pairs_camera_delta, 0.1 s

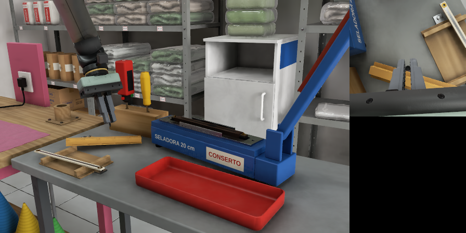R -179 5 952, 30 95 -12, -82 19 -54, 8. Base. Camera 1169, -3 -96 -29

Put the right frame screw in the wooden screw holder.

position x=-35 y=+4 z=+37 rotation rx=+0.4 ry=+6.1 rz=+2.1 grip=-8 | base forward=+0 left=+0 turn_left=+0.0
